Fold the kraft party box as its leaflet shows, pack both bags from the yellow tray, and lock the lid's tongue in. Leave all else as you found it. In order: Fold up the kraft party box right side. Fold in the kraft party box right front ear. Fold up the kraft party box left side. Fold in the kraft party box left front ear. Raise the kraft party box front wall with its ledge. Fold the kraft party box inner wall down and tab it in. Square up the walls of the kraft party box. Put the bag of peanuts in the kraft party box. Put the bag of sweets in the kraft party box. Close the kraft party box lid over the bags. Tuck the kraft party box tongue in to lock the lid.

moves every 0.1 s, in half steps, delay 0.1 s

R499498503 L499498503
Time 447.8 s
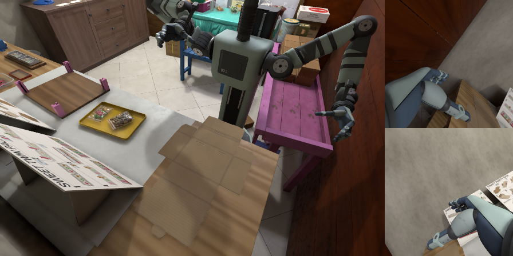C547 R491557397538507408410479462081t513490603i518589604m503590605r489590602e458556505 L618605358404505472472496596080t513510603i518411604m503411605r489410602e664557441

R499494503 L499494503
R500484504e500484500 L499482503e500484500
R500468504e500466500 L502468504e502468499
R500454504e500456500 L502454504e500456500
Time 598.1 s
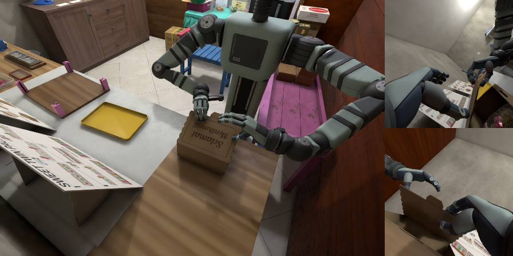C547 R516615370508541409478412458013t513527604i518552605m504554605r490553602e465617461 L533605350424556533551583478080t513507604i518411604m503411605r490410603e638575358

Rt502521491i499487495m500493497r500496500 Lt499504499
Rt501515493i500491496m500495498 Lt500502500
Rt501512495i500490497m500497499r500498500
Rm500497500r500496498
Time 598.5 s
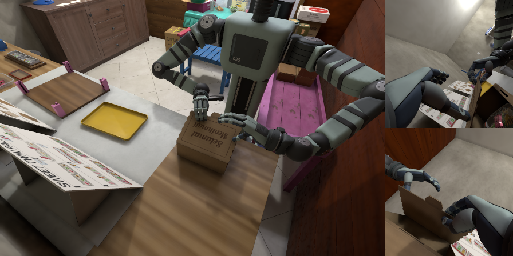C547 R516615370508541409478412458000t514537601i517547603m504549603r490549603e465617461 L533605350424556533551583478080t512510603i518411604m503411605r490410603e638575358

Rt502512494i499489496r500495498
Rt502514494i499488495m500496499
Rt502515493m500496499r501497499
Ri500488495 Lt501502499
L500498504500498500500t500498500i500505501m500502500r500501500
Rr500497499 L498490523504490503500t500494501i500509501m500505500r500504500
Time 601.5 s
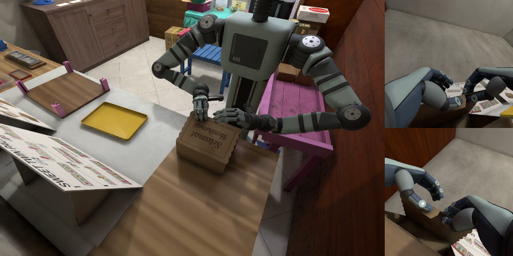C547 R516615370508541409478412458000t514536603i520545605m504546604r490547602e464617461 L525609367403523502521587544033t514483604i518438605m503437605r490437602e634598360

L499504503t498502500i500505500m500505500r500505500
Rt502519490i497486493r500499500 L499504503t498503500i500505500m500505500r500505500
L499504503i500505500m500505500r500505500
L501504502i500505500m500505500r500505500
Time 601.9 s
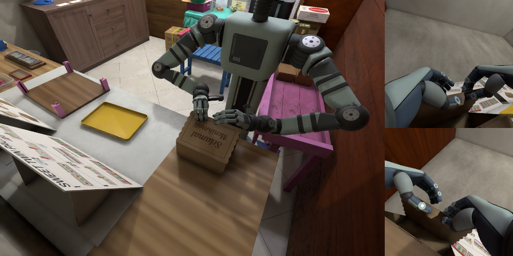C547 R516615370508541409478412458000t514536603i520545605m504546604r490547602e464617461 L525610366403523502521587544025t514482604i518445605m503444605r490443602e633599360

Rt501519490i495485492 L501504502i500505500m500505500r500505500
L500502500i500505500m500505500r500505500
L498502501i500505500m500505500r500505500
L498504501i500505500m500505500r500505500
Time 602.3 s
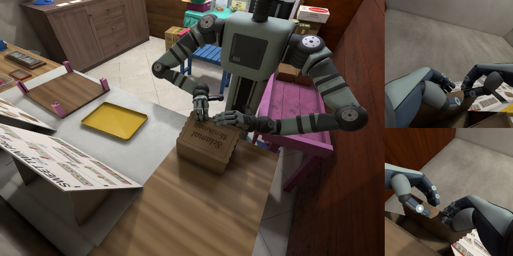C547 R516615370508541409478412458000t515536603i521544605m504546604r490547602e465617461 L525611366403523502521587544021t513484604i518450605m503450605r490449602e633599360

L501504502i500505500m500505500r500505500
L501504502i500505500m500505500r500505500
L501504502t500496500i500502499m500500499r500506500
L499502503t500488499i499505498m500501499
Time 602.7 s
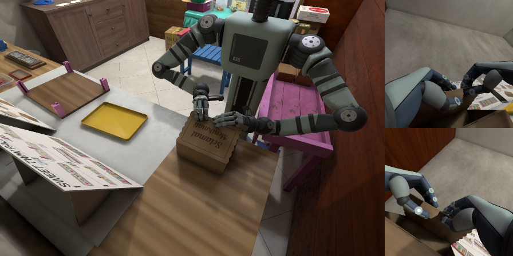C547 R516615370508541409478412458000t515536603i521544605m504546604r490547602e465617461 L525612366403523502521587544015t513484604i518456606m503455605r490455602e632600361

Lt501481496i499508496m500502498r500503499
Rt501520490i495485492 Lt501478494i499509495m500504498r501505497
Lt501482493i499509494m500504497r501506497
Lt501487495i499509494m500503498r501506497
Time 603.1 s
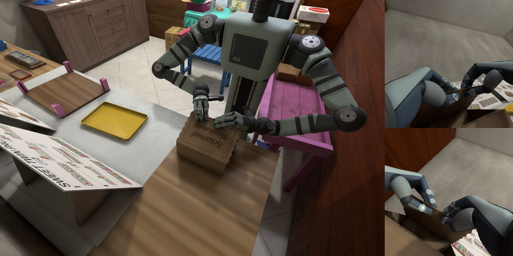C547 R516615370508541409478412458000t515535603i520544604m504546604r490547602e465617461 L525612366403522501521588544000t513471603i517461604m503458603r490458602e632600360

Lt501492498i501504498m500501500r500503499
L504498503t500499500i501502500m500500501r500501500
L504494503t500501500i498502500m500499500r500499500
L502494504t500502500i499501500m500499500
